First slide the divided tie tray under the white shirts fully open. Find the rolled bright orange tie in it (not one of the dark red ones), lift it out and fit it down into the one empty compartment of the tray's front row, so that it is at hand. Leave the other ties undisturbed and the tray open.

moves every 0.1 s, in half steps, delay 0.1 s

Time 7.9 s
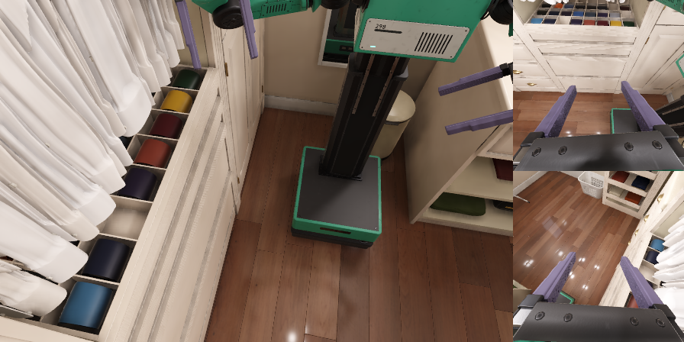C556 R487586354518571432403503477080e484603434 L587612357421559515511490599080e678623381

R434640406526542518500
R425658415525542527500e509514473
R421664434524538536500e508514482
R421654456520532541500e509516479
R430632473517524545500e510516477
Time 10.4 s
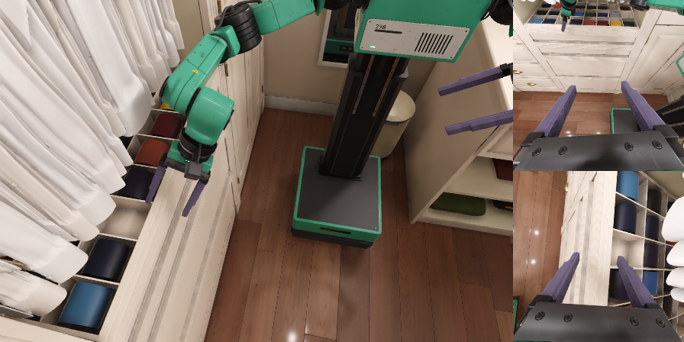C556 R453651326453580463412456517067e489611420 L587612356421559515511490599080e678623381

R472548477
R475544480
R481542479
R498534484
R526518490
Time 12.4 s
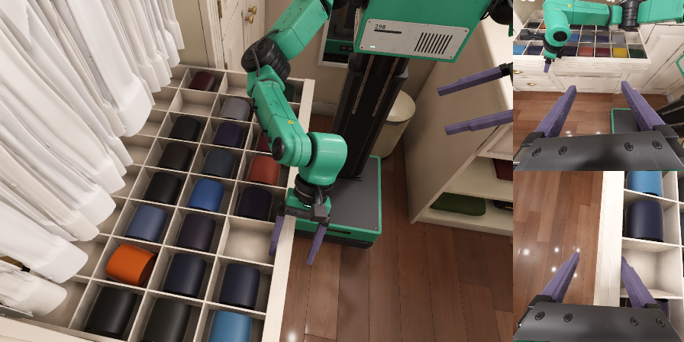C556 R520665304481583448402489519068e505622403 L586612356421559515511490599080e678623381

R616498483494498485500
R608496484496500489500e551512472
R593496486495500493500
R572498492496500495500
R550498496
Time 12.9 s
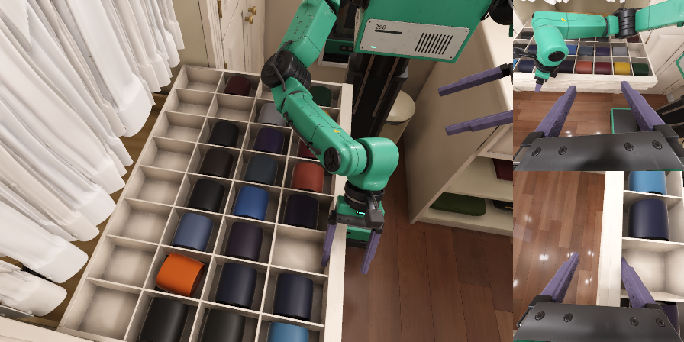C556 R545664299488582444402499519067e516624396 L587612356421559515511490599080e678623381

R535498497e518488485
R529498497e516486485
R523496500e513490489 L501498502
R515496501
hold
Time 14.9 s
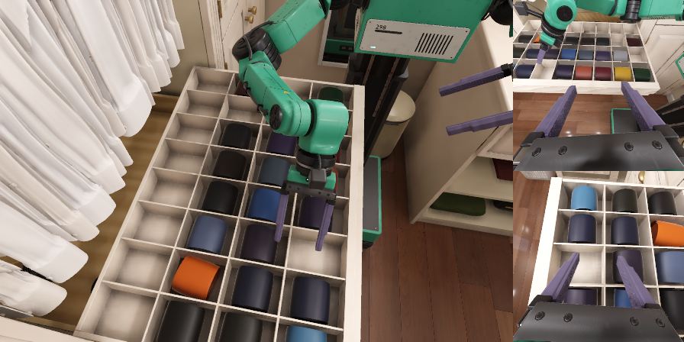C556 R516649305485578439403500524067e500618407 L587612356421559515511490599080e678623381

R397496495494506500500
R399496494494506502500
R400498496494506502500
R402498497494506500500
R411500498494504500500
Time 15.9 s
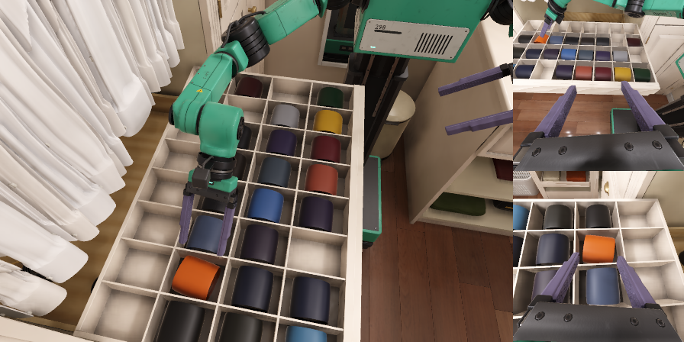C556 R473649304480573435405501531067e494615414 L587612356421559515511490599080e678623381

hold
hold
R499516492
R497532480498500501500
R494540474497500499500
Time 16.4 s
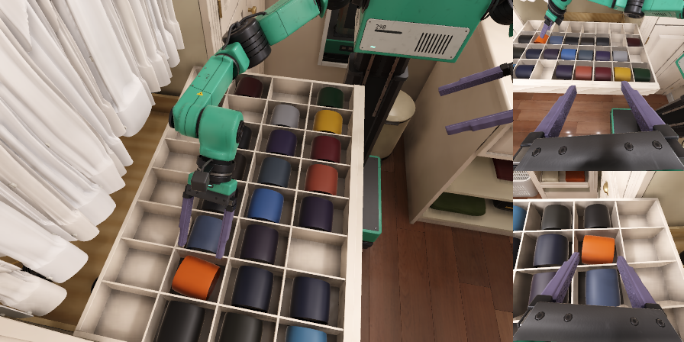C556 R473651302479573435405502532067e494615413 L587612356421559515511491599080e678623381

R494540474
R495532476
R494524479
R495522481498500501500
R497520480
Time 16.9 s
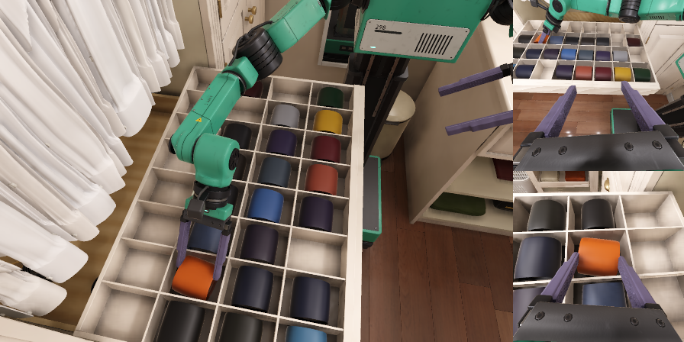C556 R470661295480573434405503532067e500617406 L587612356421559515511490599080e678623381

R495520481
R496518484
R501510491
R502500499
hold
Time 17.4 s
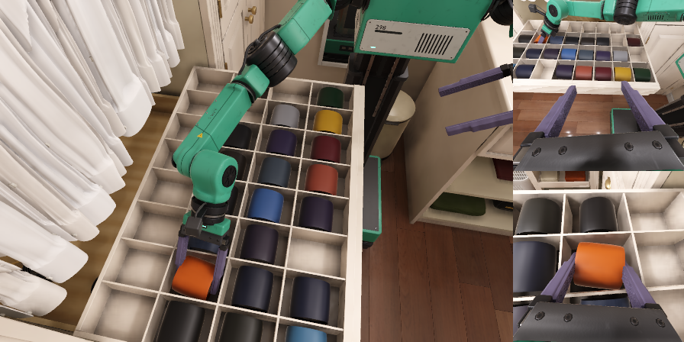C556 R469666290480572434405503532067e507613397 L587612356421559515511490599080e678623381

hold
hold
hold
R502498506
hold
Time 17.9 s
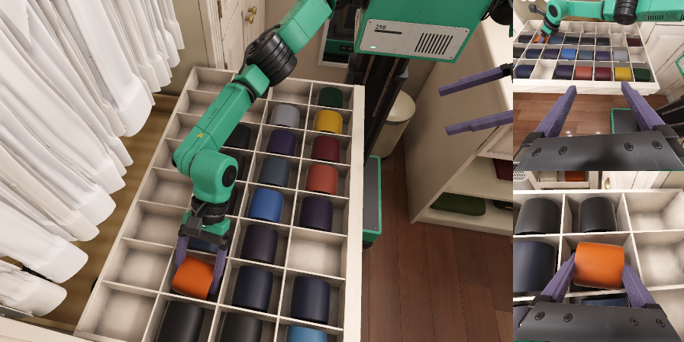C556 R469666290480572434405503532067e508613397 L587612356421559515511490599080e678623381

hold
R502496506
hold
hold
R503498503500500500479
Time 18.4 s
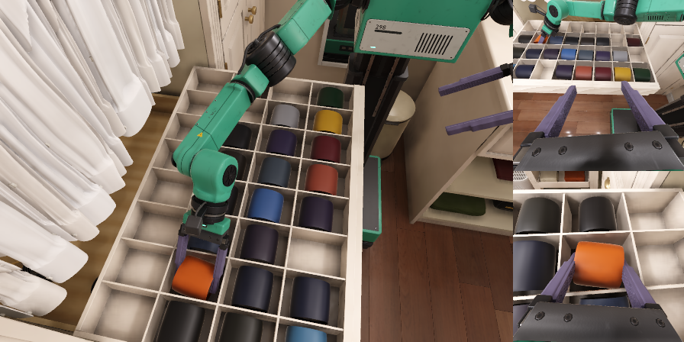C556 R469666291480572434405503532067e507614398 L587612356421559515511490599080e678623381

hold
hold
R502498506500500500497
hold
hold
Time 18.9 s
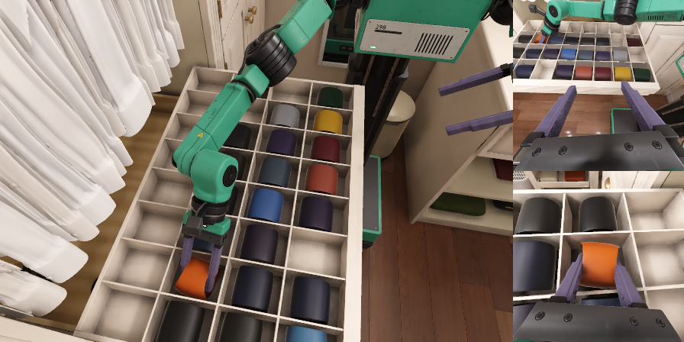C556 R469666291480572434405503532045e507614398 L587612356421559515511490599080e678623381

R501496504
hold
R501488504
R502474506
R502456506
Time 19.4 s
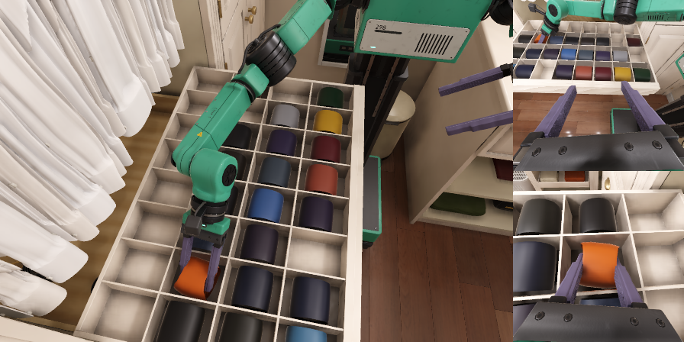C556 R469664291480572434405503532045e507613398 L587612356421559515511490599080e678623381

R504442505
R503434503
R503430503
R501436504
R501450504
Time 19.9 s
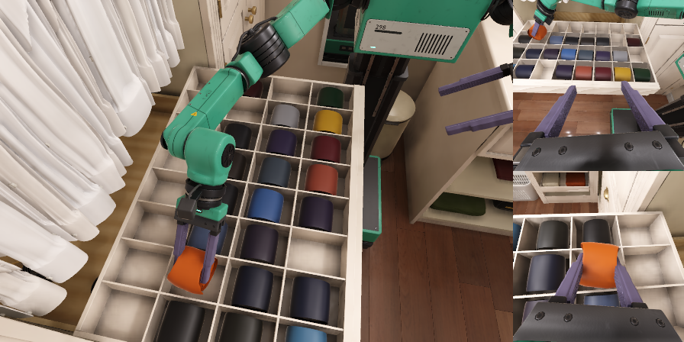C556 R469649291480572434405503532045e504610400 L587612356421559515511490599080e678623381

R503468503
hold
hold
R501498504
hold
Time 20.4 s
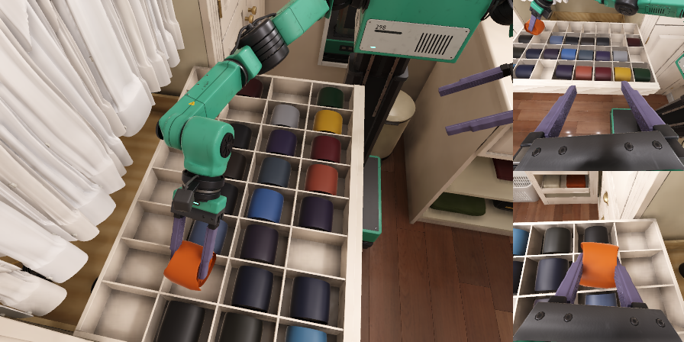C556 R469644291480572434405503532045e503607399 L587612356421559515511490599080e678623381

R513496506
R536496510502498499500
R562498517504496500500
R588498522506492500500
R604498524506492500500e495522510
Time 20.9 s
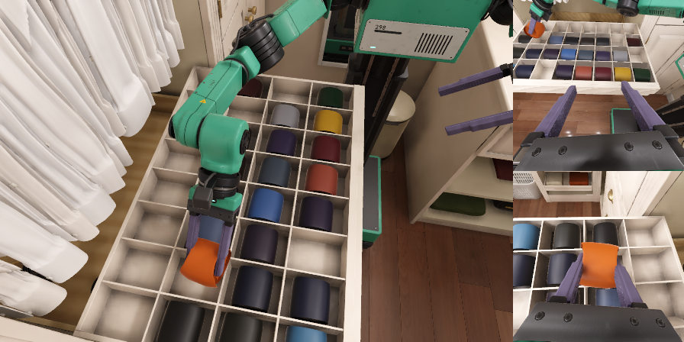C556 R478644292481574435405502530044e501609402 L587612356421559515511490599080e678623381

R610498524508492499500
R612498523507492497500
R613498525507492497500
R613498525508490499500
R613498525510490498500
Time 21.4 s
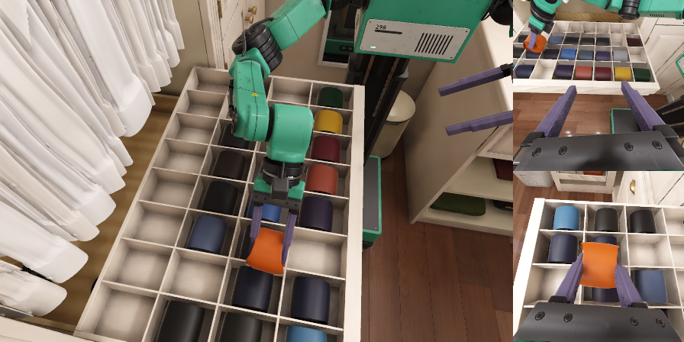C556 R508644298486578438403501523044e500613404 L587612356421559515511490599080e678623381

R600502521507492497500
R582512518506494498500
R557528514504496499500
R529546508504498499500
R510552505502498499500
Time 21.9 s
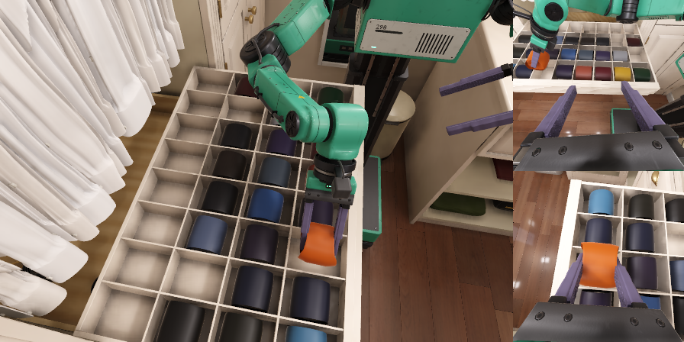C556 R529648302490581442402501518044e504615401 L587612356421559515511490599080e678623381

R501546502
R499542503
R501540502
R500538504
R499534503
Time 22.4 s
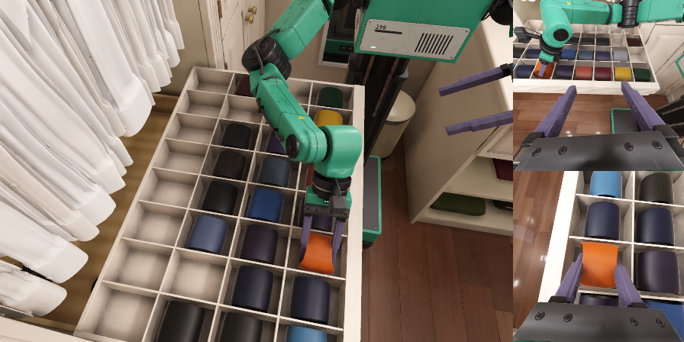C556 R530661302491581443401501517044e505620402 L587612356421559515511490599080e678623381

R499526503
hold
hold
hold
hold
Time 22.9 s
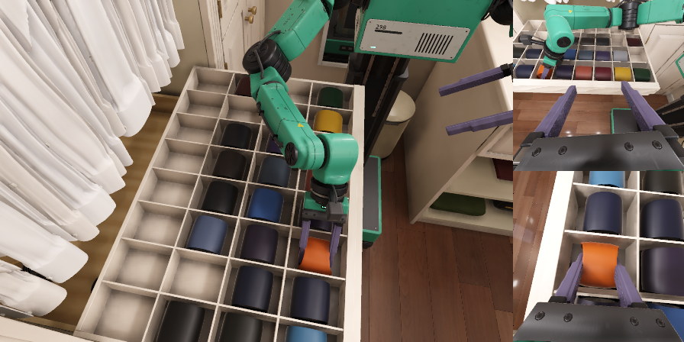C556 R529665302491581442401501517045e506622403 L587612356421559515511490599080e678623381

hold
R498498501
hold
hold
hold
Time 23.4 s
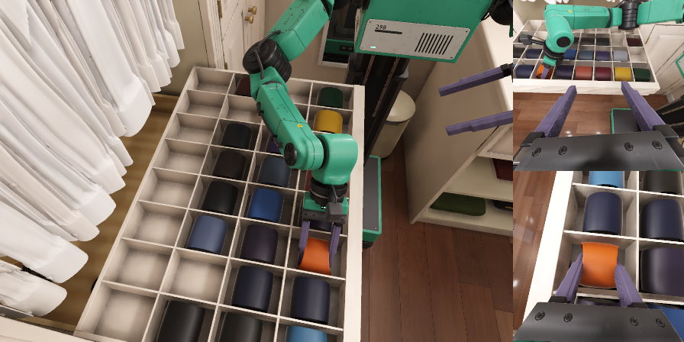C556 R529665302491581442401501517045e506622403 L587612356421559515511490599080e678623381

R501498502500500500522
hold
hold
hold
hold
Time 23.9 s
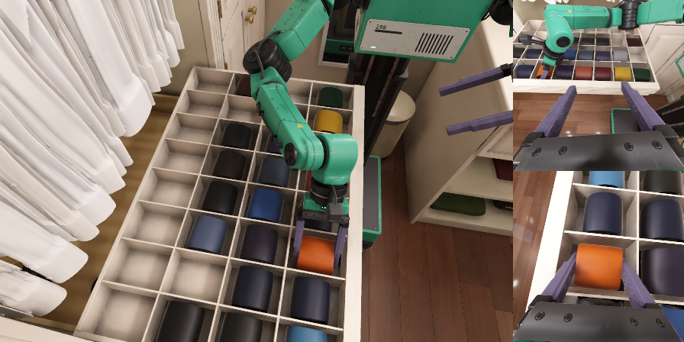C556 R529665302491581443401501517067e506622403 L587612356421559515511490599080e678623381

R500498504
R502488510
R502472523
R506454532
R505444536
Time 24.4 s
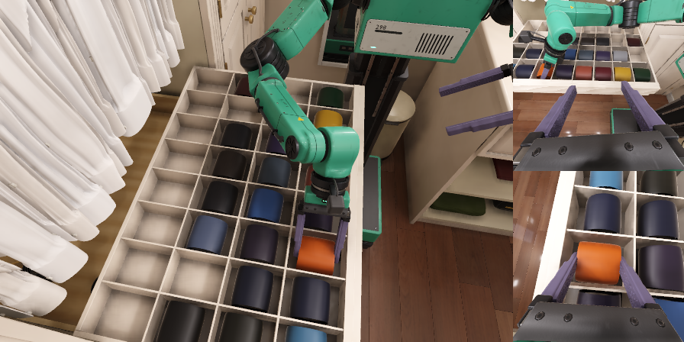C556 R530662304491581442401501517067e504621404 L587612356421559515511490599080e678623381

R505434530
R504422522
R502412516
R502408510
R503418507
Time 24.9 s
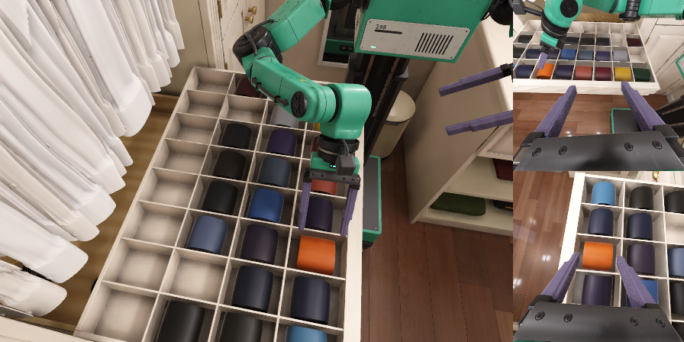C556 R531642311491581442401501517067e500615405 L587612356421559515511490599080e678623381

R500440506
R500462504
hold
hold
hold
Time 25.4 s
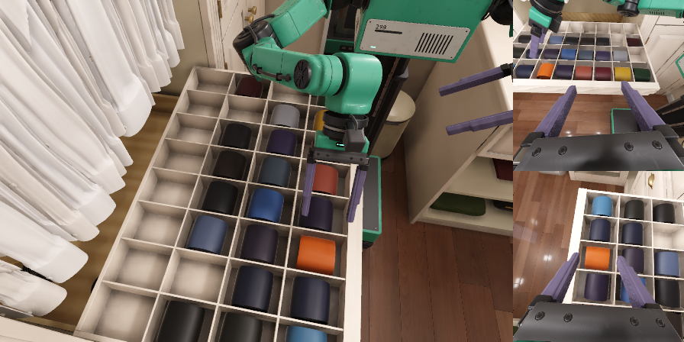C556 R531631311491581443401501517067e501610402 L587612356421559515511490599080e678623381

hold
hold
hold
hold
hold
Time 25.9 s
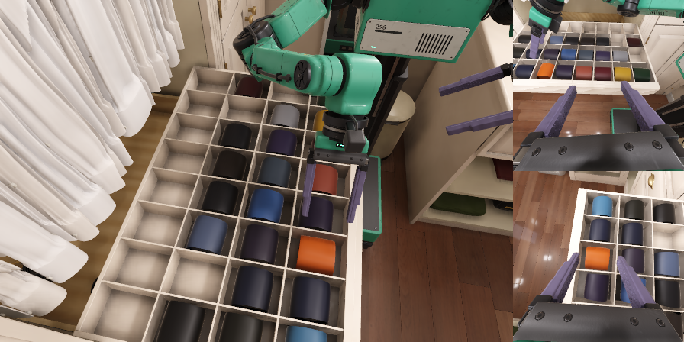C556 R531631311491581443401501517067e501610402 L587612356421559515511490599080e678623381

hold
hold
hold
hold
hold
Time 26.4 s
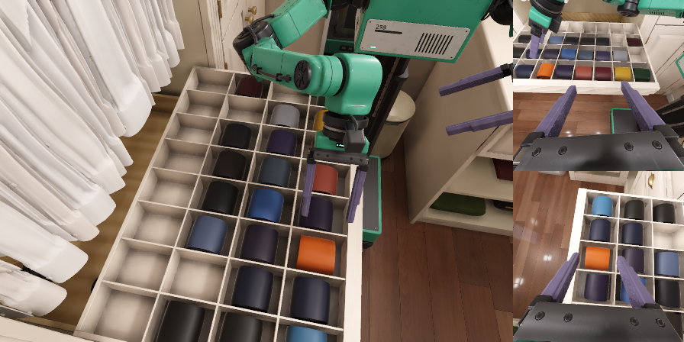C556 R531631311491581443401501517067e501610402 L587612356421559515511490599080e678623381

hold
hold
hold
hold
hold
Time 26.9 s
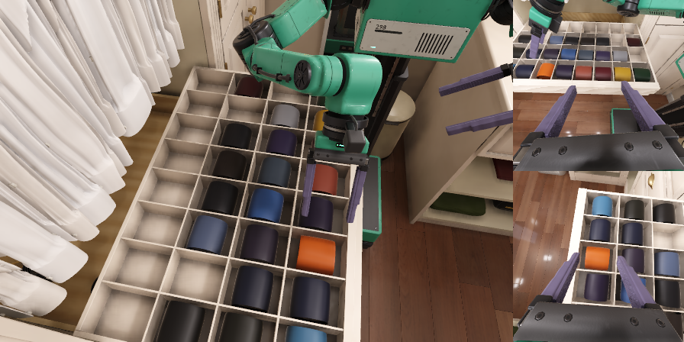C556 R531631311491581443401501517067e501610402 L587612356421559515511490599080e678623381

done
